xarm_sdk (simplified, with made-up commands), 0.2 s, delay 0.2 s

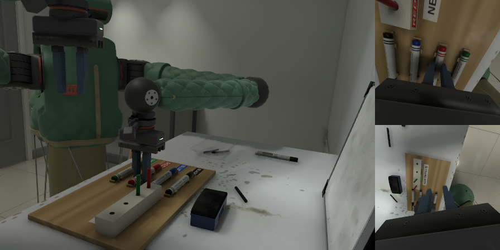R 783 -112 263, 0 0 -100, -47 -88 0, 26. L 688 60 26, 0 0 -100, -78 -62 0, 15. Base. Camera 1359 -172 320, -86 46 -22, 46 89 5
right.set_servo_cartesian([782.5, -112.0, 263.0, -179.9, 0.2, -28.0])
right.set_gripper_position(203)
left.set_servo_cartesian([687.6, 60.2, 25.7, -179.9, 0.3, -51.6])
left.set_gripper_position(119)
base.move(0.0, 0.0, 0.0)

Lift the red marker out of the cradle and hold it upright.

right.set_servo_cartesian([782.7, -112.2, 262.8, -179.9, 0.2, -28.0])
left.set_servo_cartesian([688.1, 59.5, 51.8, -179.6, -0.3, -51.1])
left.set_gripper_position(3)
base.move(-0.1, 0.0, 0.0)
